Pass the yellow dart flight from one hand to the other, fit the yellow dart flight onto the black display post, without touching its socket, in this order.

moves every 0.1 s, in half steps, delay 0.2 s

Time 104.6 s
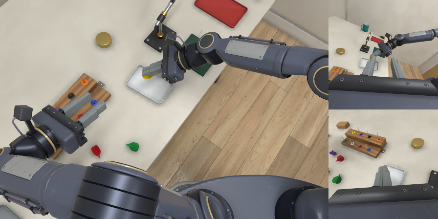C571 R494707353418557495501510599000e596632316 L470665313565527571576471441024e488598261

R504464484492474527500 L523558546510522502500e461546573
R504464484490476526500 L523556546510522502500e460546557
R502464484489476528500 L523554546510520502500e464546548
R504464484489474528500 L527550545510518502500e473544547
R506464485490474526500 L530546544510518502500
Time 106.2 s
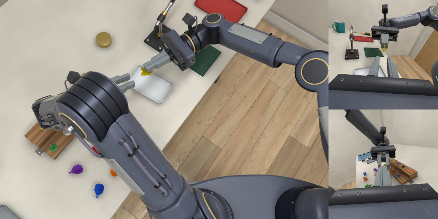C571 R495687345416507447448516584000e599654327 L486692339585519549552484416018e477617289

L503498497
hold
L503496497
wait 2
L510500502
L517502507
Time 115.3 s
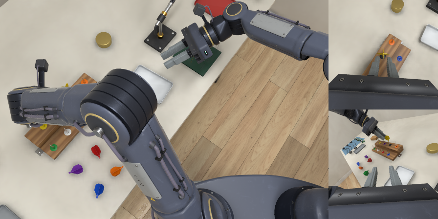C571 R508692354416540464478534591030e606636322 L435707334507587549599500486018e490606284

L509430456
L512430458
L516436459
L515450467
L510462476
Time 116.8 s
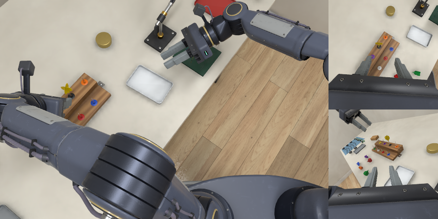C571 R508692354416540464478534591030e606636322 L438684320507587550599500486060e495595258

hold
hold
hold
hold
hold
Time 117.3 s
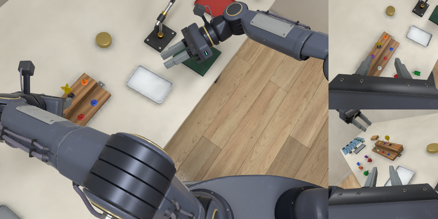C571 R508692354416540464478534591030e606636322 L438684320507587550599500486060e495595258

done
